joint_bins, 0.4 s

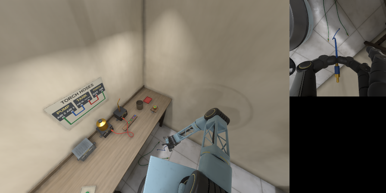R joints 22 96 23 108 30 -36 -76, 507 53 534, 17 3 -99, 90 40 16, 0, tips 0 -14 158, 30 95 176, 0 7 162, -30 94 177. Torso joints 660. Base. Head 15 45. Camera 19 225 1814, 68 19 -71, 27 -96 0

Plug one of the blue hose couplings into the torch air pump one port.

125 123 126 127 130 133 127 0 128 128 128 128 128 128 128 128 128 128 128 128 128 128 128 128 128 128
